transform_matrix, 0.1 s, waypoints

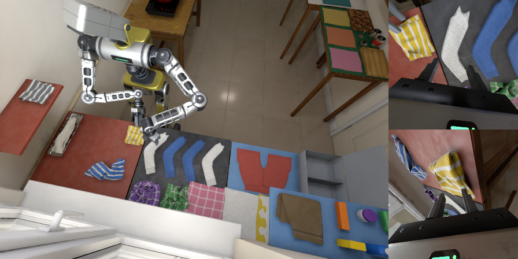R 292 64 833, 75 14 -65, -67 11 -74, 39. L 409 217 924, 1 -9 -100, 39 92 -8, 67. Base. Camera 779 552 1980, -43 -9 -90, -24 97 2
right matrix: 0.032 -0.666 0.745 0.292 -0.985 0.107 0.138 0.064 -0.171 -0.738 -0.653 0.833; gripper: 0.039
left matrix: -0.922 0.387 0.008 0.409 0.385 0.919 -0.086 0.217 -0.041 -0.076 -0.996 0.924; gripper: 0.067
base: 0.000 0.000 0.000

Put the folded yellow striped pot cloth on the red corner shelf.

right matrix: -0.182 -0.613 0.769 0.297 -0.913 0.395 0.099 0.052 -0.365 -0.685 -0.631 0.835
left matrix: -0.810 0.586 -0.028 0.403 0.587 0.808 -0.061 0.172 -0.013 -0.066 -0.998 0.900; gripper: 0.072
